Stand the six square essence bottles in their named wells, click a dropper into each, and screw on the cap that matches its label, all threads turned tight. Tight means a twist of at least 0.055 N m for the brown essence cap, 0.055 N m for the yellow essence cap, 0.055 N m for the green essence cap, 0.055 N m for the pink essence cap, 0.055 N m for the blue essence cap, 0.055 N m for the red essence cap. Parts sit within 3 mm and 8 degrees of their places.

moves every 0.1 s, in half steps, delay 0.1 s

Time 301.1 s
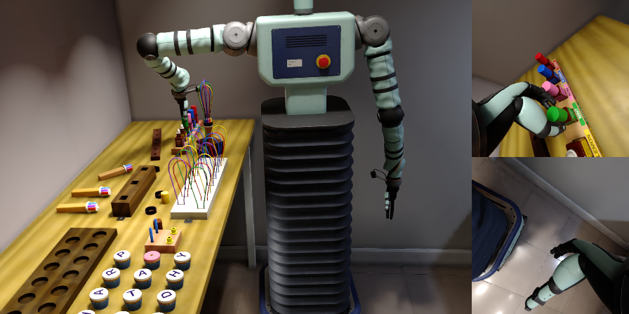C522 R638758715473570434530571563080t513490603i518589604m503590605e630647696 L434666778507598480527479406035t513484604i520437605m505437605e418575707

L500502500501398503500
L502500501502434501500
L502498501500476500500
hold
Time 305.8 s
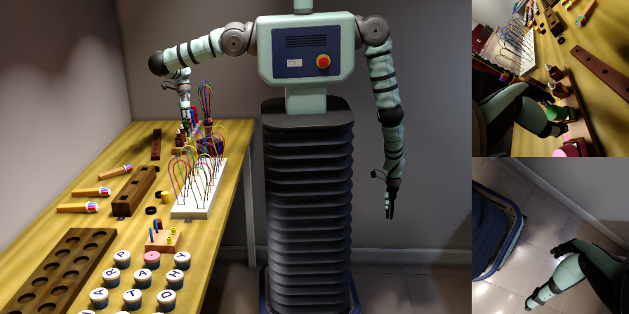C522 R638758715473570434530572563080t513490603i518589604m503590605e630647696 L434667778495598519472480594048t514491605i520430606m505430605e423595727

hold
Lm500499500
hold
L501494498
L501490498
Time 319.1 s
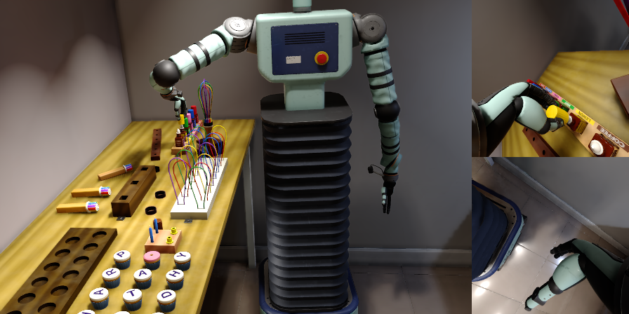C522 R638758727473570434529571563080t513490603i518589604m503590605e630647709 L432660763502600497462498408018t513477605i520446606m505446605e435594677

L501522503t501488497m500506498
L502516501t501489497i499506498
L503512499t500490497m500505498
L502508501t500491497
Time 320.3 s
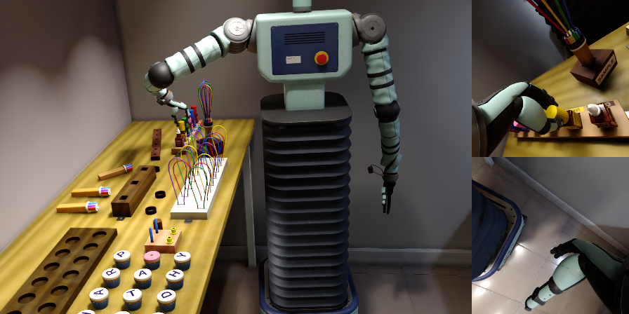C522 R638758727473570434529572563080t513490603i518589604m503590605e630647709 L432666763499600501402499479018t513477604i520447605m505447605e426597696

L501500503498606499500
L501500503498604499500
L502498501499604502500
L502500501499606502500e495504554
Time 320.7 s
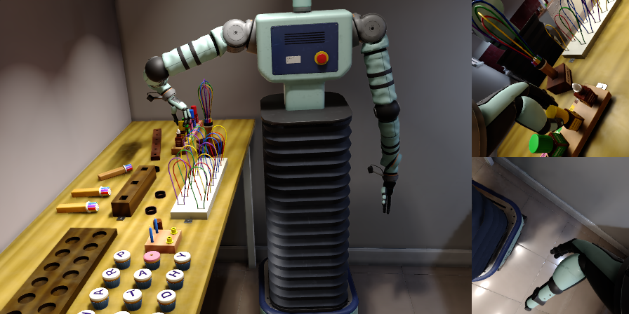C522 R638758727473570434529572563080t513490603i518589604m503590605e630647709 L432666764500600501417500555018t513477604i520447605m505447605e422596713

L502500501499606502500
L502500501499604502500
L502500501500604500500
L502500501500606500500
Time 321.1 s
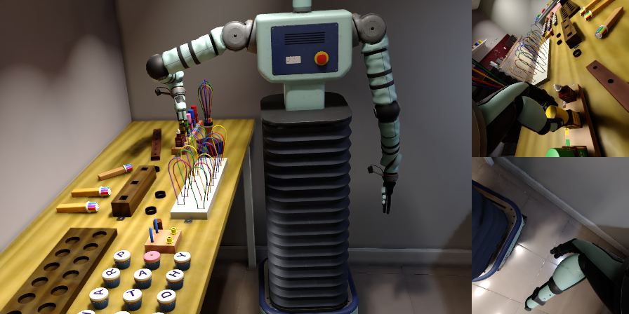C522 R638758727473570434529572563080t513490603i518589604m503590605e630647709 L432666764501600500482500598018t513477604i520447605m505447605e422597721

L502500501500606500500
L502500501502602501500e500500493
L502500501501572503500
L502498501499530502500
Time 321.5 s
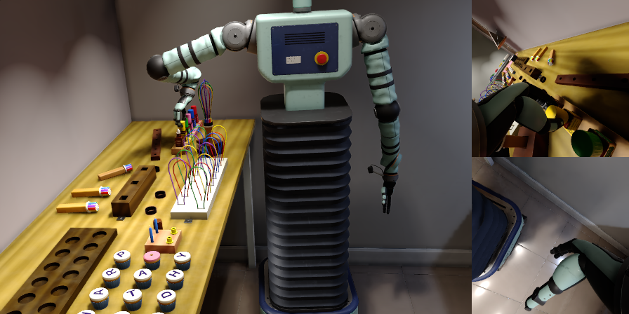C522 R638758727473570434529571563080t513490603i518589604m503590605e630647709 L432666764501600500546500589018t513477604i520447605m505447605e422597721

hold
hold
Lt500491498i499505499m500504499
L502500501502496501500t500498500i500501500m500501500
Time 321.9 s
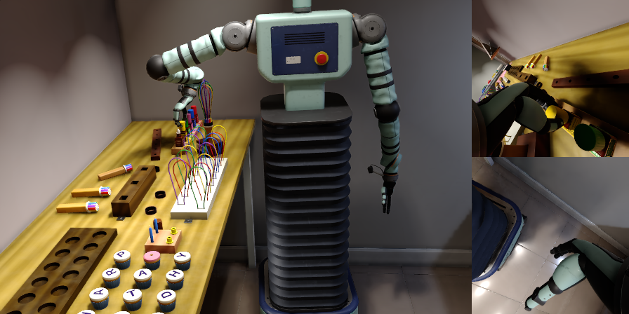C522 R638758727473570434529572563080t513490603i518589604m503590605e630647709 L432666764500600499552500585018t513477604i520447605m505446605e422597720

L502500501502488501500t500501500i500499500m500499500
L502500501501476498500t500501500i500499500m500499500
L502500501501444498500t500502500i500498500m500498500
L502498501500412500500t500502500i500497500m500498500
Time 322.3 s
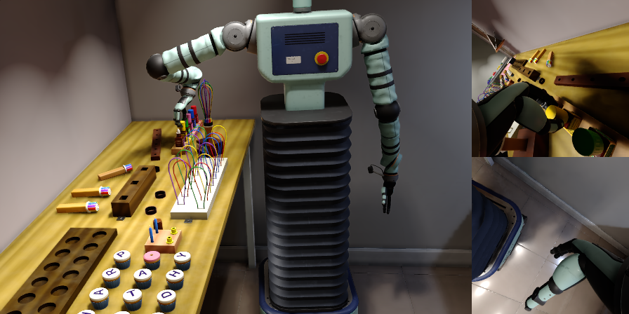C522 R638758727473570434529572563080t513490603i518589604m503590605e630647709 L432666764501600501530499595022t513479605i521445606m505444605e421595722

L500498500500400500500t500506500i500492500m500492500
L500498500500398500500t500506500e498492492
L500496500498398499500t500504500
L501496498500398500500t500501500
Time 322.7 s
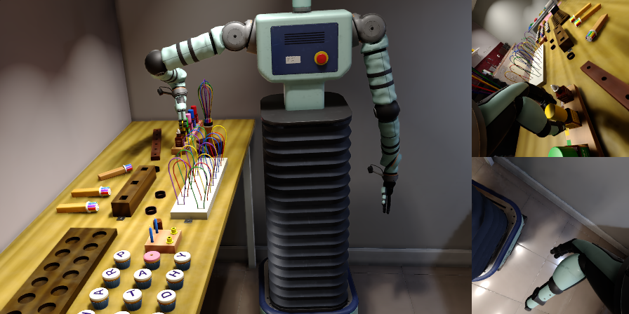C522 R638758727473570433529572563080t513490603i518589604m503590605e630647709 L432667764500600500463500593034t513484605i521438606m505438606e421593722

L501496498500398500500
L500496500500400500500i499500500e502494446
L502496501500400500500
L503498499500400500500
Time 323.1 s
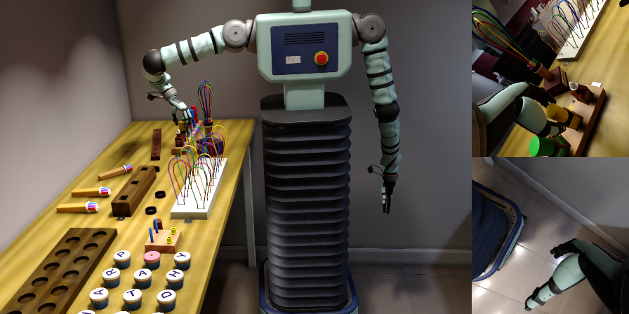C522 R638758727473570434529571563080t513490603i518589604m503590605e630647709 L432667764500600500405500530035t513485605i520437606m505437606e421591711

L501498498500400500500
L501496498502400501500
L503496499502398501500
L503498499502398501500
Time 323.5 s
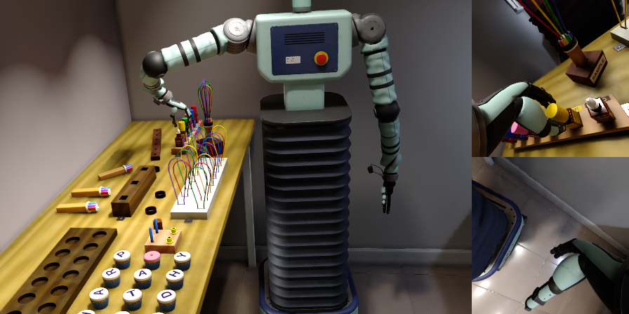C522 R638758727473570434530571563080t513490603i518589604m503590605e630647709 L431666764499600499407499463035t513485605i520437606m505437606e423590698

L503498499502400501500
L503498499502408501500
L504496501502442501500e504468479
hold
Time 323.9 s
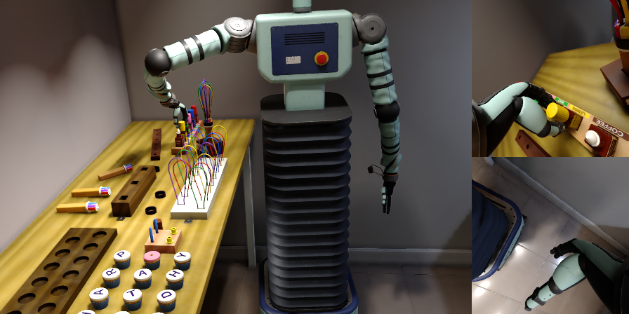C522 R638758727473570434529571563080t513490603i518589604m503590605e630647709 L431666763499600500457499410035t513485605i520437606m505437606e428583683

hold
hold
L503498502
hold
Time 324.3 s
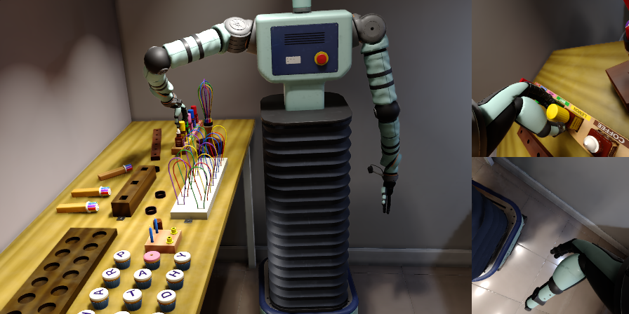C522 R638758727473570434529571563080t513490603i518589604m503590605e630647709 L431666763499600500457500410035t513485605i520437606m505437606e428583683

Lt500495500i500506500m500505500
L502496501500502500500
L502496501500504500500t500495500i500506500m500505500
L502496501500508500500t500495500i500506500m501506500
L502496501500518500500t500496500
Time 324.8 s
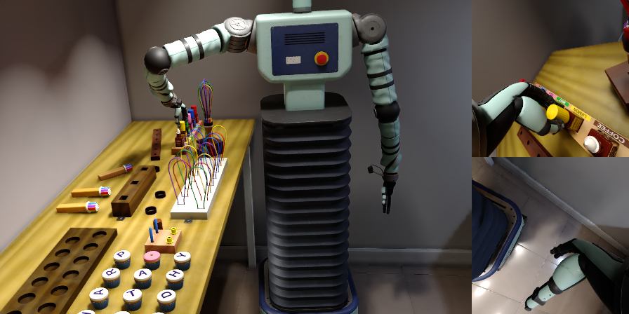C522 R638758727473570434529571563080t513490603i518589604m503590605e630647709 L432666763499600500456500410026t513480605i520442606m505441606e428583683

L502498501500532500500t500500499i500502500m500502500
L502498501500556500500t500496499i500503499m500501499
L501498503498582499500t501491498i500505498m500503498
L502498504498598499500t501487497i499507498m500504498
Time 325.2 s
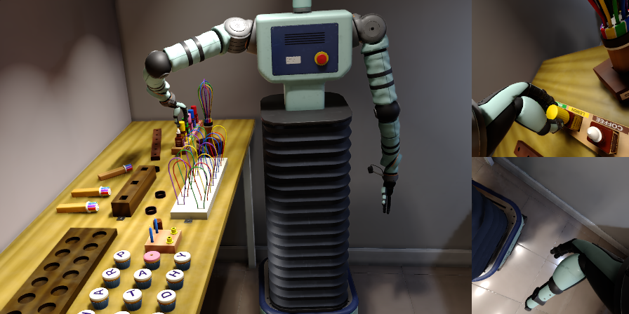C522 R638758727473570434529571563080t513490603i518589604m503590605e630647709 L432666763500600500428500431021t513479604i520445606m505445605e427589689

L502498504500604500500t501487497i499507498m499504498
L501498503499606502500e474498586
L502496501499606502500t502487497i499508498m500505499
L502496501499604502500
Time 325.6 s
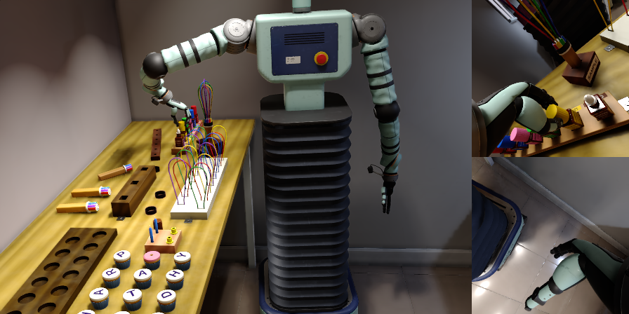C522 R638758727473570434529572563080t513490603i518589604m503590605e630647709 L432666764500600501400500503018t513477604i520445606m505446604e422590706

L502498501499604502500m500505498
L502498501499606502500
L502498501499606502500
L502498501499604502500
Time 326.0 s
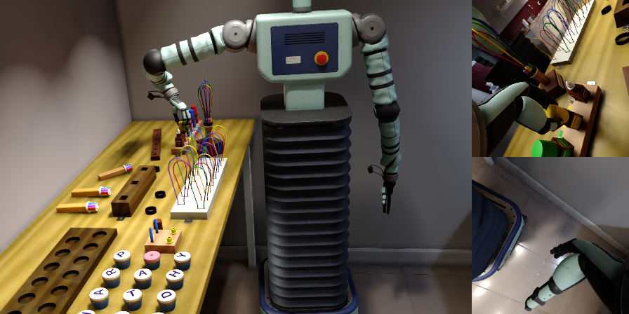C522 R638758727473570434529572563080t513490603i518589604m503590605e630647709 L432666764501600501433500575018t513477604i521445606m505446605e421592720

L501498498499604502500
L501498498501604503500e504514512
L503498499502604501500
L503498499500604500500
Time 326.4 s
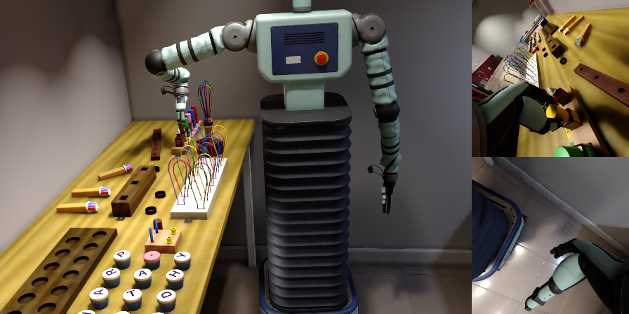C522 R638758727473570433529572563080t513490603i518589604m503590605e630647709 L432667764501600500508499600018t513477604i521445606m505446604e421594723

L503498499500604500500e508526469
L502498501502578501500
L501498498501536503500
L501498498t500489497m500503499
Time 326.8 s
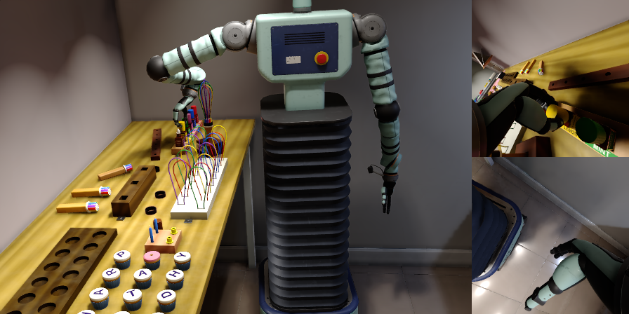C522 R638758727473570434529572563080t513490603i518589604m503590605e630647709 L432666764500600500567500574018t513477604i521446606m505446604e423598718

Lt500491498i498507498m500502500
hold
Lt501494499i499505499
L502498501501496498500t501498500i500501500m500501500
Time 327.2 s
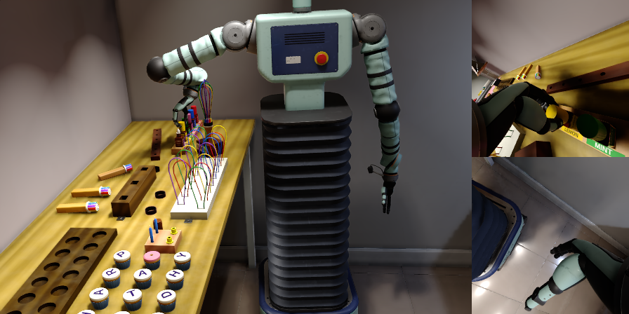C522 R638758727473570434529572563080t513490603i518589604m503590605e630647709 L432667764500600500568500573019t512477604i520445606m505446605e422598718

L502498501501492498500t501500500i501499500m500500499
L503498499500488500500t501501500i501498500m500499500
L502498501500472500500t500502500i500498500m500498500
L500498500500440500500t500502500i500497500m500497500e496488524
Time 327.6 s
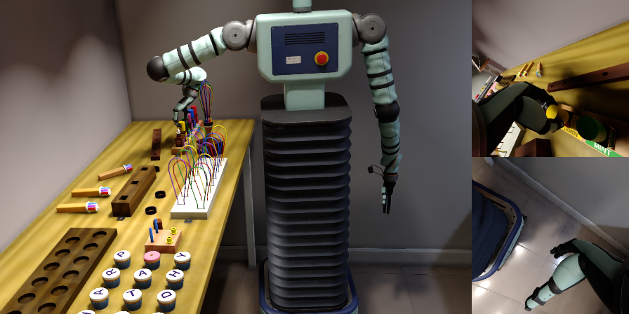C522 R638758727473570434529572563080t513490603i518589604m503590605e630647709 L432667763500600500562499579022t512479605i521444606m505445605e422597719

L499498502500416500500t500506500i500493500m500493500
L502496501498406499500m500493500
L502496501498404499500e496486507
L500496500500404500500i499499499
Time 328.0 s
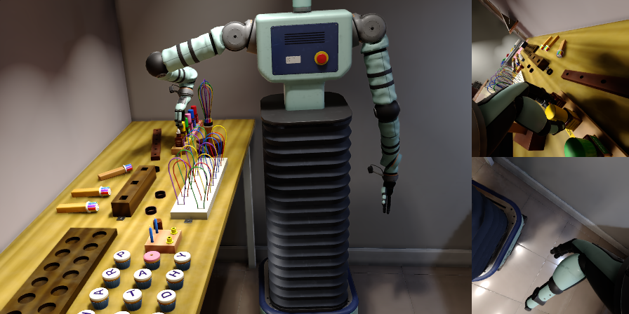C522 R638758727473570433529572563080t513490603i518589604m503590605e630647709 L432667764500600500511500599032t512483605i521438606m505439605e421594723

L501496498500404500500
L501496498500404500500
L500496500500406500500e500496464
L500496500500406500500
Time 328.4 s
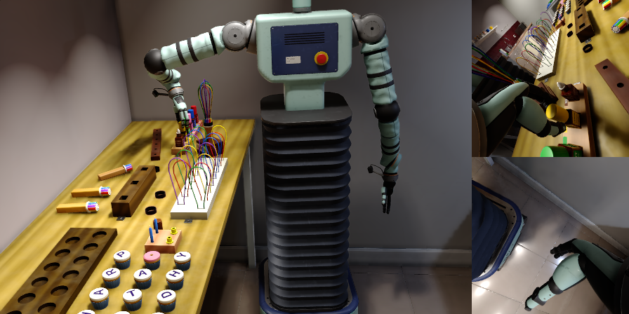C522 R638758727473570434529572563080t513490603i518589604m503590605e630647709 L432667764500600500433500575035t512485605i520437605m505437605e420591718

L503498499500404500500
L503498499500406500500
L501496498502406501500
L501496498502406501500
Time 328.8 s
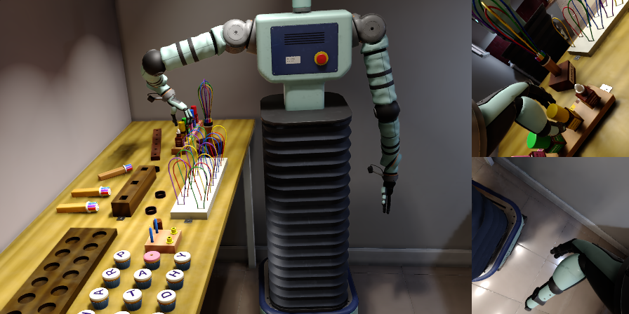C522 R638758727473570434529572563080t513490603i518589604m503590605e630647709 L432667764500600499402500519035t512485605i520437605m505437605e421590709

L503498499503404499500
L503498499501404498500
L503498499500406500500
L503498499501404503500
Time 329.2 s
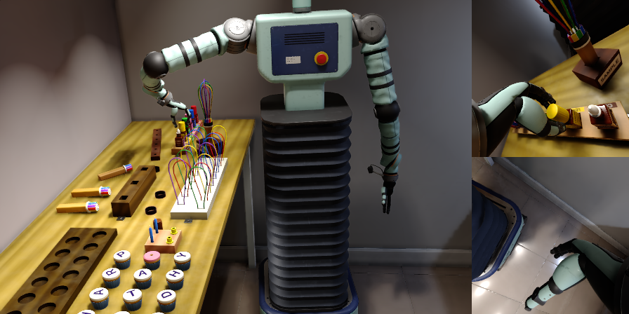C522 R638758727473570434529571563080t513490603i518589604m503590605e630647709 L431667763500600500415500447035t512485605i520437605m505437605e425589692

L504496501502418501500
L505496503503454499500
hold
L503498502
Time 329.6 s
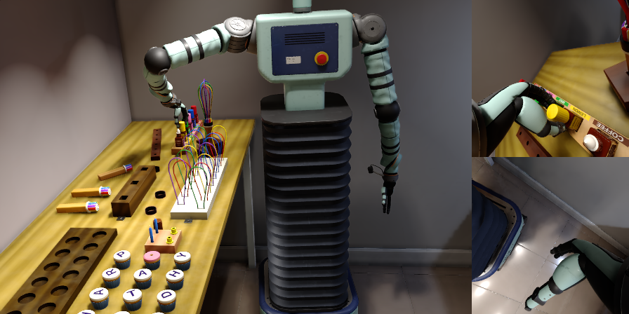C522 R638758727473570434529571563080t513490603i518589604m503590605e630647709 L431666763500600500457500410035t512485605i520437605m505437605e428583683

hold
Lt500495499i500503500m500503500
L502498501500502500500t500494499i500509500m500509500
L502498501500504500500t500494500i500509500m500507500
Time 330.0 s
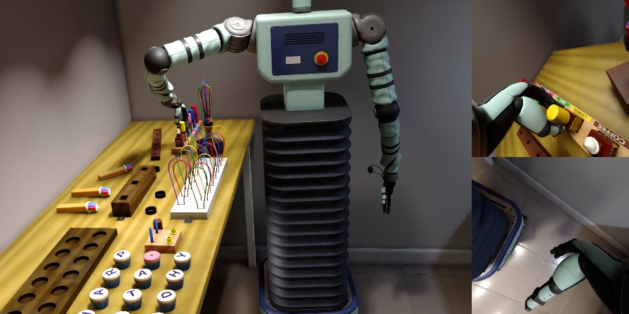C522 R638758727473570434529571563080t513490603i518589604m503590605e630647709 L432667763500600500457500410032t512483604i520439605m505438605e428584683

L502498501500506500500i500504500
L502496501499514502500t500497500i500503500m500503500
L502496501499528502500i500501500m500501500
L501498503500548500500t501493498i500504499m500503499
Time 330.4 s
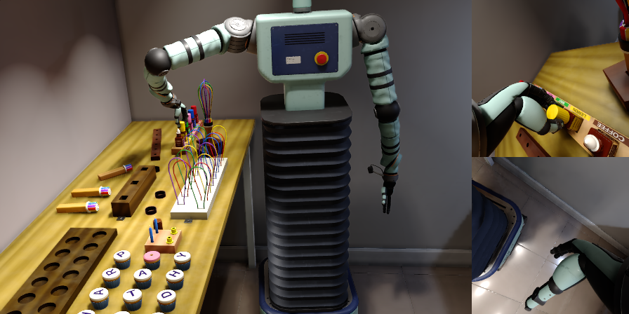C522 R638758727473570434529571563080t513490603i518589604m503590605e630647709 L432666763499600500449500414021t512479605i520445605m505445605e428586684

L501500503500574500500t501489497i499506498m500505498
L502498501500596500500t501489497i499507498e476516566
L503498502500604500500t501488497i499508498m500506498
L502498504499604502500
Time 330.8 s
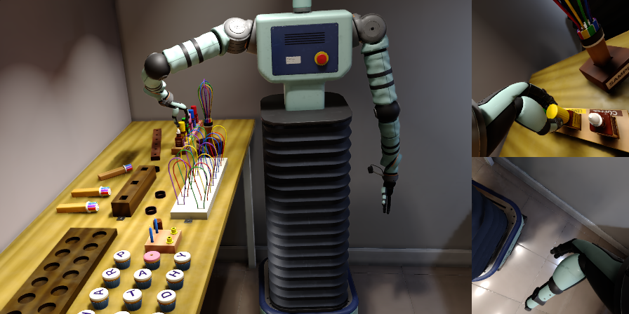C522 R638758727473570434529571563080t513490603i518589604m503590605e630647709 L432667763500600501409500458019t513477604i520445605m505446604e424590696

L501498503497604501500
L502498501497606501500m500504499
L502496501499606502500
L500496500499606502500
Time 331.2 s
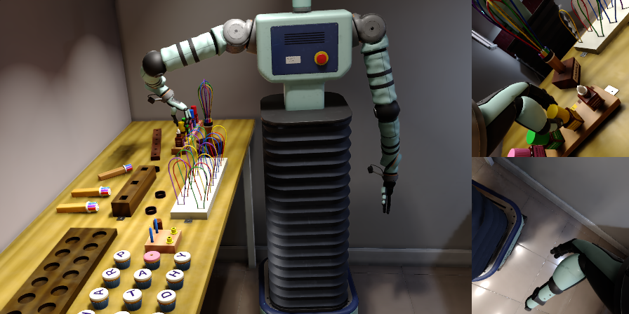C522 R638758727473570434529572563080t513490603i518589604m503590605e630647709 L432667764501600501407500537018t513477604i520446605m505447605e421591713

L501498498499606502500
L503498499499604502500
L503498499501604503500
L502498501501606503500
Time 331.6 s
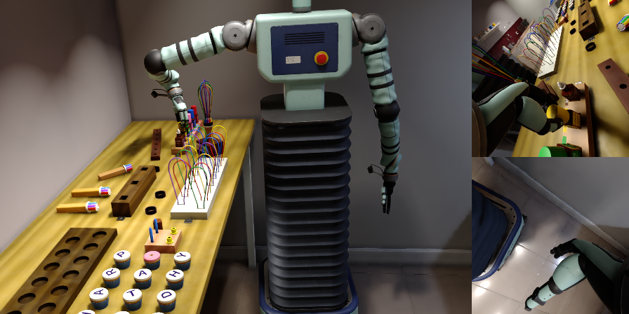C522 R638758727473570434529572563080t513490603i518589604m503590605e630647709 L432667764501600500462500593018t513477604i520445605m505447605e421593722

L502498501500604500500e506520506
L503498499500604500500
L501500498502604501500
L500498500502590501500
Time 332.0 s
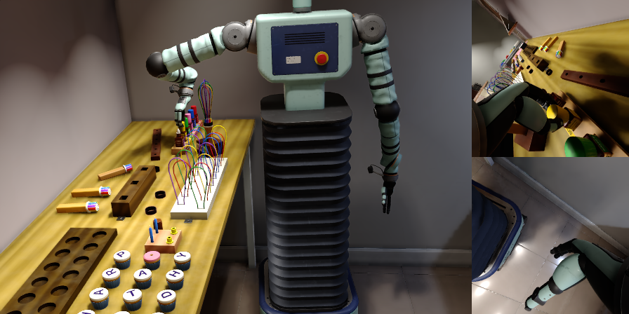C522 R638758727473570434529572563080t513490603i518589604m503590605e630647709 L432667764501600500542500591018t513477604i520445605m505447605e422596720

L503498499499548502500e507520476
hold
L502498501500500500500t501491498i499506499m500503499
Lt501492498
